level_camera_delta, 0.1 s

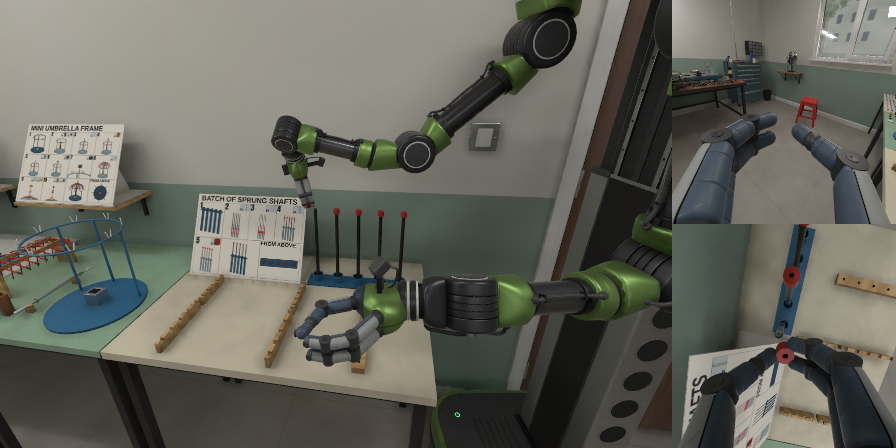R -94 347 980, 21 98 3, 13 0 -99, 9, tips 0 -15 145, 12 12 146, -12 11 146. L -40 319 348, -87 8 -48, -48 3 88, 16, tips 0 17 146, 12 -16 147, -12 -16 146. Base. Camera 1364, -1 40 92, 100 2 0

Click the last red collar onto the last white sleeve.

R504504504500500491491t500507498i500494498m500494498 L500500500500500500501t500500500i500500500m500501500 B500500500
